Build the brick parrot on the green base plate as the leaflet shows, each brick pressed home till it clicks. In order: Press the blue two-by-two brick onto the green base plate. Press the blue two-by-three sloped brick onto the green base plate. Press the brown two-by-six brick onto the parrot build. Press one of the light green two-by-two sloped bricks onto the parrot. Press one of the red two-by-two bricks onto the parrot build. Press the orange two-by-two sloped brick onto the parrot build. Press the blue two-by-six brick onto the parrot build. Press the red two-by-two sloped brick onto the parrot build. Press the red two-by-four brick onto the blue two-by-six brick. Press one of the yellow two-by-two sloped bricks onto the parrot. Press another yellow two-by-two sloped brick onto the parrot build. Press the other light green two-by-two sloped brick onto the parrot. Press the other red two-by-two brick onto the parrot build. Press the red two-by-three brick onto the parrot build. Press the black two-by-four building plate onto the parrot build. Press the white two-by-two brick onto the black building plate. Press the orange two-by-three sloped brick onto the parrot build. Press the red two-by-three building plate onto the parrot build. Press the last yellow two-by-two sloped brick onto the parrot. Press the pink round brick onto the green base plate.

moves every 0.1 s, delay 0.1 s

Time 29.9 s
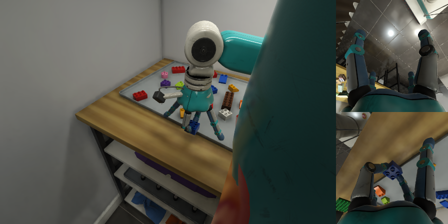C539 R516578329500600500552500585025t500484622i581500620m500522622r419500620e587531316 L426546123499600499553501585126t500573623i573500623m500427623r427500623e490495088 E442540

B445500504
B439500504
B434500504
B431500504
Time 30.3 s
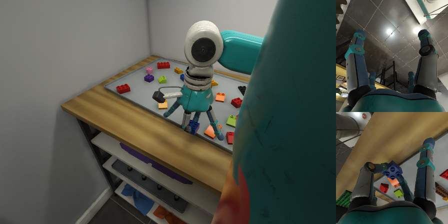C539 R516578329500600500552500585025t500484622i581500620m500522622r419500620e587531316 L426546123499600499553501585126t500573623i573500623m500427623r427500623e490495088 E442540

B430500505
B429500505
B430499504
B433499504
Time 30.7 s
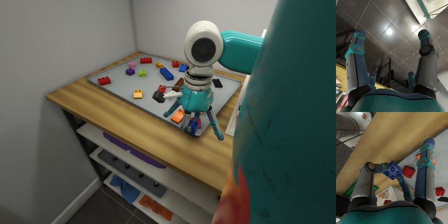C539 R516578329500600500552500585025t500484622i581500620m500522622r419500620e586531316 L426546123499600500553501585126t500573623i573500623m500427623r427500623e489495088 E442540

L499499500 B435499503
B440499502
B446499501
B453499500
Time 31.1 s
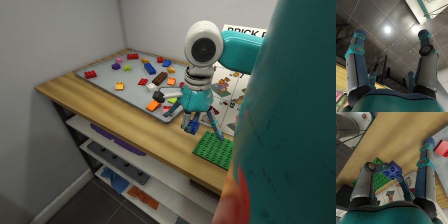C539 R516578330499600500552500585025t500484622i581500620m500522622r419500620e586531316 L425546123499600500553501585126t500573623i573500623m500427623r427500623e489495088 E442540

B460499500
B468499499
B477499498
B487499498
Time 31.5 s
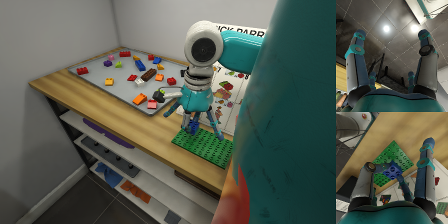C539 R516578330499600500552500585025t500484622i581500620m500522622r419500620e586531316 L425546123499600500553501585126t500573623i573500623m500427623r427500623e489495088 E442540

hold
hold
hold
hold
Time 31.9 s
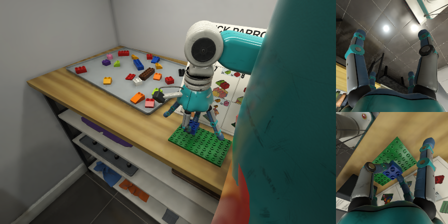C539 R516578329500600500552500585025t500484622i581500620m500522622r419500620e587531316 L426546123499600500553501585126t500573623i573500623m500427623r427500623e490495088 E442540

hold
hold
hold
hold
